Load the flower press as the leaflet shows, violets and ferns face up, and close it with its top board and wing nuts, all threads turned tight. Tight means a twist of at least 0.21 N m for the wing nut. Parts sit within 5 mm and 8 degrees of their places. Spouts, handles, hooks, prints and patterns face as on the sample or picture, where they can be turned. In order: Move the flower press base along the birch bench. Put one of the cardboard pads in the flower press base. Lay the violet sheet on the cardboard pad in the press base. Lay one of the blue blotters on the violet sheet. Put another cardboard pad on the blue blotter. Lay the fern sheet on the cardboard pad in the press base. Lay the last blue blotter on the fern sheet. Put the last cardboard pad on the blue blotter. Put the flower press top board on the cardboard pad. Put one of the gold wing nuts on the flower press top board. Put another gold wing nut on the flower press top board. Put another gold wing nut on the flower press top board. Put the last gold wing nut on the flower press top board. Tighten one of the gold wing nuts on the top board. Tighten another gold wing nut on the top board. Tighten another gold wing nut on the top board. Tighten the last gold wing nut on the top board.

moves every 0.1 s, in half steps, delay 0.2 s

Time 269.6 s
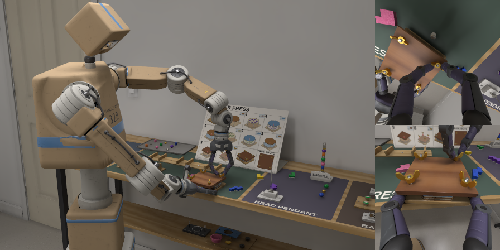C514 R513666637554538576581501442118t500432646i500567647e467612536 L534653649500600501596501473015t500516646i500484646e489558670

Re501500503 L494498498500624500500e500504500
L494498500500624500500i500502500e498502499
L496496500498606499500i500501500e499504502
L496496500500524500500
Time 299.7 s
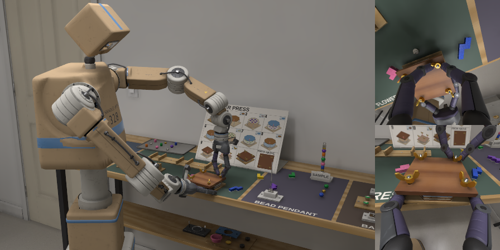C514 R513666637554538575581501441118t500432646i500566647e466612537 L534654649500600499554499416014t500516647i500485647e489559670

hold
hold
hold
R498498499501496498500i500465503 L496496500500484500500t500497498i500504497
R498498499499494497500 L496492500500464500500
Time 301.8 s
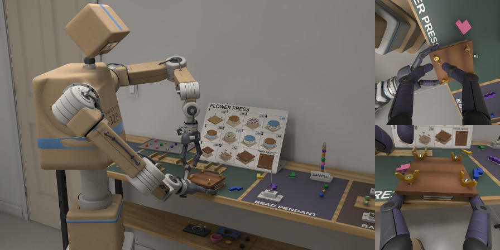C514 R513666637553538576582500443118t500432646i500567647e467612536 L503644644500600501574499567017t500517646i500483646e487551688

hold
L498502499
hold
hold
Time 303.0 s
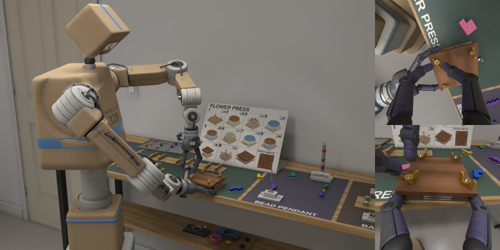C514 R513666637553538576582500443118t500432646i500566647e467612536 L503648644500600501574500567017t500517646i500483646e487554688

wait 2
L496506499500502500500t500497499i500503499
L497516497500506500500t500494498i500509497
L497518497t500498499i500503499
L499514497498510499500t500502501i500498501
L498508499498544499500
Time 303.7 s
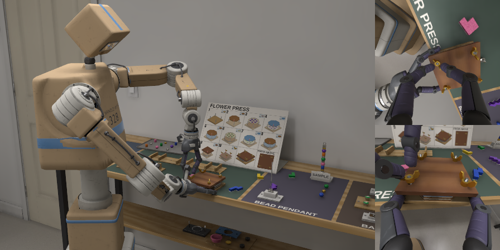C514 R513666637553538576582500443118t500432646i500566647e467612536 L503651644499600501576500565008t500513645i500489645e488556687

L497502501501582498500
L496498499501600498500
L496496499500606500500e501474485
L498496499500606500500
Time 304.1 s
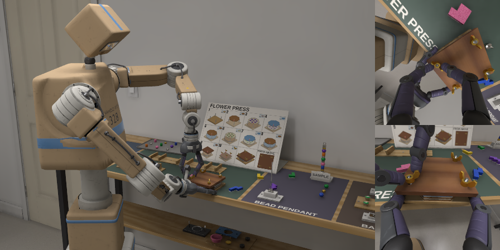C514 R513666637553538576582500443118t500432646i500566647e467612536 L503653644500600500598500522015t500516646i500485646e488555686

L498496499500606500500t500499500
L498498499500608500500
L498498499500606500500i500501500
L498498499498606499500
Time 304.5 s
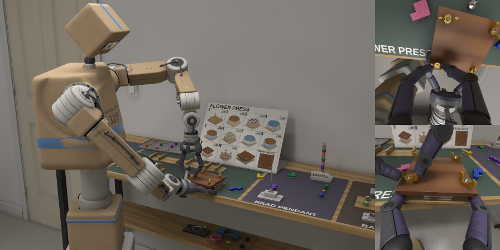C514 R513666637553538576582500443118t500432646i500567647e467612536 L503653644500600500585500447015t500516646i500484647e488550684

L498496499498606499500
L497498501500604500500e500494496
L498498499501604498500t500499499e501506498
L498498499500606500500
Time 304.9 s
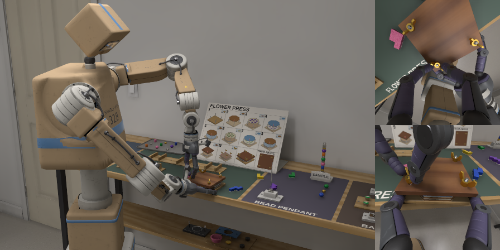C514 R513666637553538576582500443118t500432646i500567647e467612536 L503653644500600500524500403015t500516646i500484647e488547682

L498496499500592500500e500506504
L498494499500514500500i500502500
L497492501500430500500
L497488501500386500500t500499500
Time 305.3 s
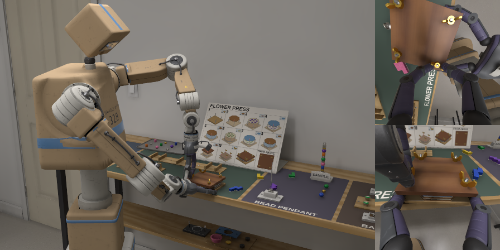C514 R513666637553538576582500443118t500432646i500567647e467612536 L503653643500600500474500404015t500516646i500484647e488548683

L496486499500378500500i500500499
L496484499500376500500t500500501i500499500
L498484499500376500500
L498488499502376501500t500501500e501506503
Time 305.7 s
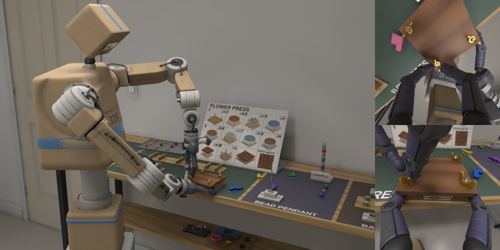C514 R513666637553538576582500443118t500432646i500566647e467612536 L503650644500600500554500416013t500515646i500486646e487552687

L498492499502380501500
L499494497500376500500
Re501500503 L498496499500378500500e499512502
L496498500502376501500e501504496
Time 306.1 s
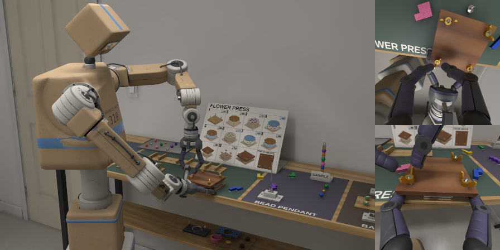C514 R513666637553538576582500443118t500432646i500566647e467612536 L503649643500600500599500490014t500516646i500485647e487554688

L496496499502380501500e503500497
L498498499500376500500e499500497
L498500499500378500500
L498506499500378500500e502514501
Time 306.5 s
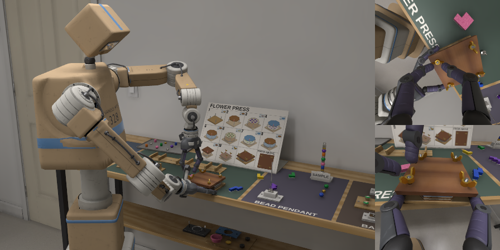C514 R513666637553538576582500443118t500432646i500567647e467612536 L503649644500600500570500571014t500516646i500485647e487555688

L498512499500380500500
L498516499500380500500e500522500
L496516499500394500500e502510494
L496508499500474500500e500496494
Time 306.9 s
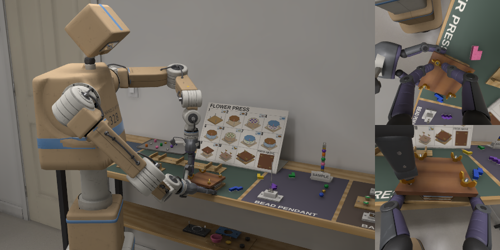C514 R513666637553538576582500443118t500432646i500566647e467612536 L503651644499600500490500599014t500516646i500485647e487559688

L498500499500564500500e502484490
L498496499500614500500
L498496499500622500500
L498498499500622500500
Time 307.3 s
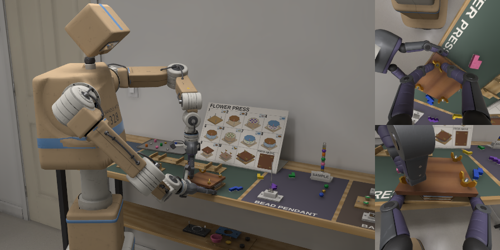C514 R513666637553538576582500443118t500432646i500566647e467612536 L503653644499600500513500599014t500516646i500485647e488556687

L498498499500622500500
L496498499498622499500t500499500
L496498499498624499500
L496498499500624500500
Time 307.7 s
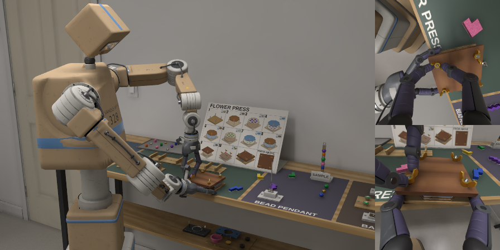C514 R513666637553538576582500443118t500432646i500566647e467612536 L503653644500600500585500553015t500516646i500485647e488552685

L498496499501622498500
L498498499501624498500
L498498499500624500500
L498498499500624500500t500499500e500498494
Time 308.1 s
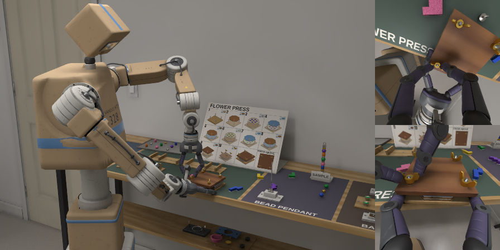C514 R513666637553538576582500443118t500432646i500566647e467612536 L503653643500600500590500457015t500516646i500484647e488548683

L498498499500622500500
L497498501500622500500e500500506
L497496501500622500500
L497498501500622500500i500501499e500506504
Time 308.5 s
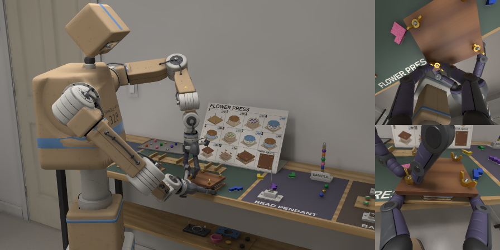C514 R513666637553538576582500443118t500432646i500567647e467612536 L503653643500600500534500406015t500516646i500484647e488547682

L498498499500608500500e501510503
L498496499500526500500e501520513
L498492499500436500500i500501500
L498488499500386500500
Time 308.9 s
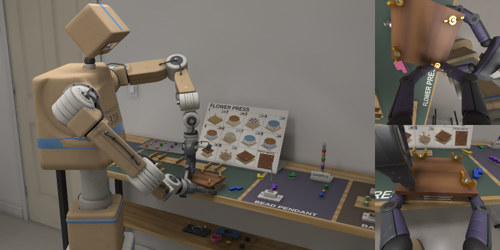C514 R513666637553538576582500443118t500432646i500566647e467612536 L503653643500600500482500402014t500516646i500485646e488549683

L498486499500378500500
L496484499500376500500
L496484499500378500500e500502506
L496486499500376500500e499500502
